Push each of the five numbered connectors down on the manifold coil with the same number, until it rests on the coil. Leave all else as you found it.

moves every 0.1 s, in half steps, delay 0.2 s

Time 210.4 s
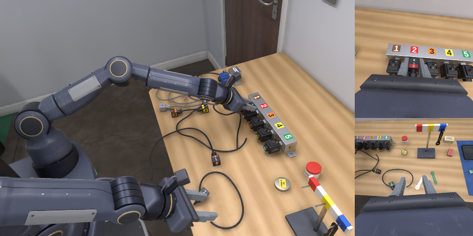C543 R496653328566571526537499407046e399564291 L547688450574564520525501403027e429627448

hold
L497498501
L496490500
L492472497
L489450495
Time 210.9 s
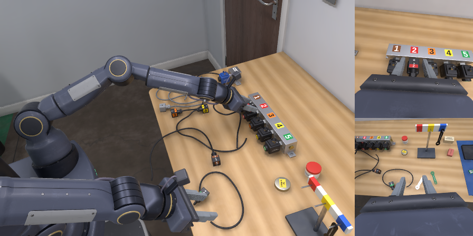C543 R496653328566571526537499407046e399564291 L547688450574564520525501403046e429626449

L496430488501506491500
L512418477504516479500
L530418460504528467500
L543418437506540457500
L536428414506552457500
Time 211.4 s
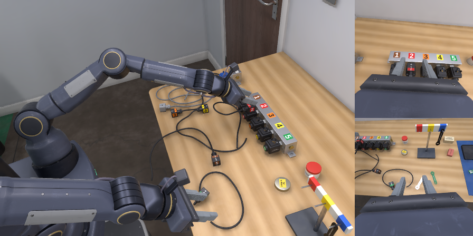C543 R496653328566571526537499407046e399564291 L547674448579559517521500402046e426619450

L517438395506558461500e502496497
L498448387504564467500e503484481
L476466385506566475500e506478473
L454488383507568485500e504480474
L437506394509566494500
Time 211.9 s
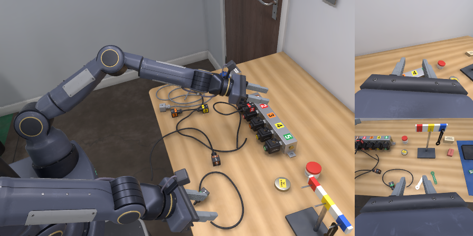C543 R496653328566571526537499407046e399564291 L555657426594528480477505403046e426616449

L422522403512566503500
L411538420517564511500
L402552438521560516500
L398564456525556521500
L397570479530552527500
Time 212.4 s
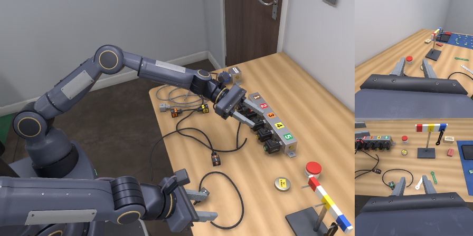C543 R496653328566571526537499407046e399563291 L539660400569530434428514432046e426611444

L397574498536546530500
L402576516536540530500
L416574527532530528500
L438568527526522522500
L467552515516510512500
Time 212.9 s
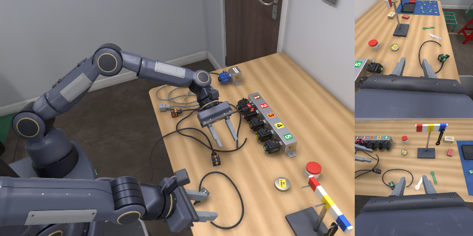C543 R496653328566571526537499407046e399563291 L514677395527559424405507471046e427608438

L487536506507504504500
L496518502
hold
hold
hold
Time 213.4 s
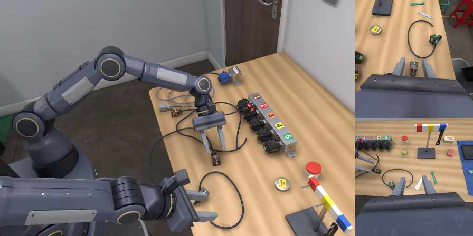C543 R496653328566571526537499407046e399563291 L506689399514571431402500481046e429610436

L497506498500502500492
L493518496500506500500
L491534492500506500500
L492544490500506500500
L495546490
L498538492
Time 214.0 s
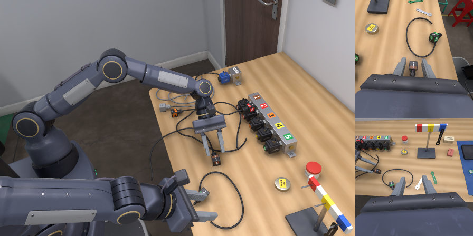C543 R496653328566571526537499407046e399563291 L505693398511571430401500484038e430613436

L499526494
L499516497
L498508499
hold
hold
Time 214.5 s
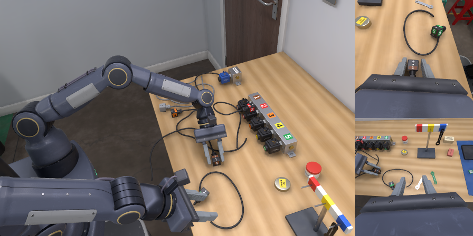C543 R496653328566571526537499407046e399563291 L505702396510571430401500486038e432619435

L499496502500500500462
hold
hold
hold
hold
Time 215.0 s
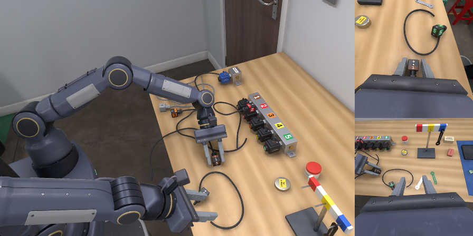C543 R496653328566571526537499407046e399563291 L505703396510571430401500486028e432619435

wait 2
L497490501
L497478501
L498454499
L498438499
L497440501
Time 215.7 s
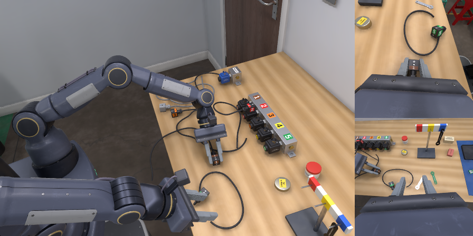C543 R496653328566571526537499407046e399563291 L505700396510571430401500485027e431616435

L496456502
L497476501
hold
hold
hold
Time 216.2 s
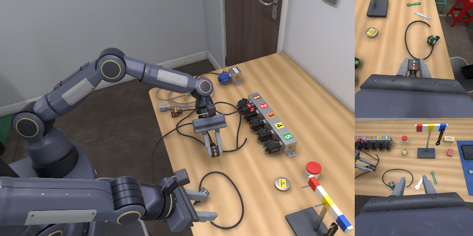C543 R496653328566571526537499407046e399563291 L505689396510571430401500485027e429611435

L497496501
L501488506500494500500
L506478513500486500500
L514456526500470500500
L520436536501458498500
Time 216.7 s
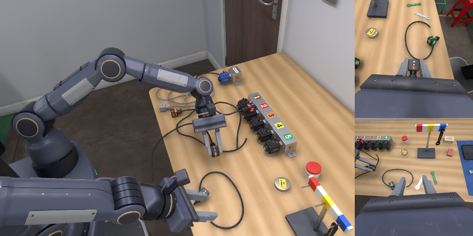C543 R496653328566571526537499407046e399563291 L505688397512571430402500483027e428609435

L523424546501450498500
L525426549500446500500
L528428553500442500500
L529434552500444500500
L531438555500444500500
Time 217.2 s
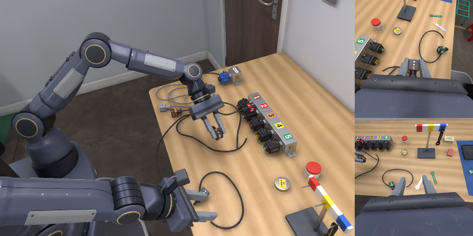C543 R496653328566571526537499407046e399563291 L511673405536571439414500450027e420595436

L530448557500444500500
L533458564501444498500
L535470568501444498500
L542486579500446500500
L549500591500448500500
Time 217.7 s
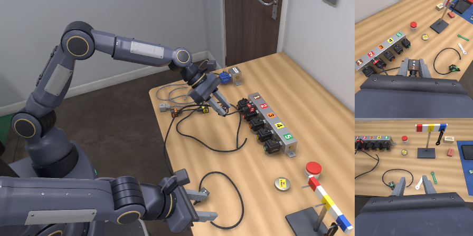C543 R496653328566571526537499407046e399563291 L519659420561571463448500414027e413584431

L552518597502450501500
L550534596503454499500
L549546591501458498500
L546554588500460500500
L544560587500462500500
